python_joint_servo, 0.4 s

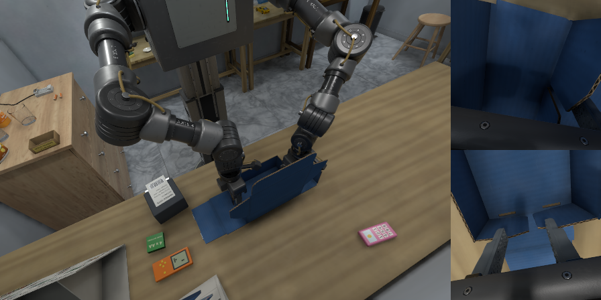R joints 79 12 -119 86 -58 -9 72, 492 -124 83, 1 0 -100, 100 4 1, 51. L joints 69 15 -114 76 -54 -11 152, 493 139 15, 0 -5 -100, 2 -100 5, 110. Torso joints 870. Base. Camera 849 -246 762, -62 20 -76, 43 89 -11
right.servo_j([1.386, 0.217, -2.074, 1.507, -1.014, -0.152, 1.254])
right.gripper.move(0.051)
left.servo_j([1.201, 0.260, -1.986, 1.319, -0.948, -0.198, 2.646])
left.gripper.move(0.110)
torso.move(0.870)
base.move(0.000, 0.000, 0.000)

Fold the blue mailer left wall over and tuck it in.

right.servo_j([1.363, 0.216, -2.084, 1.489, -0.995, -0.157, 1.239])
right.gripper.move(0.053)
left.servo_j([1.209, 0.330, -1.941, 1.393, -0.896, -0.175, 2.617])
torso.move(0.869)
base.move(0.000, 0.000, 0.001)
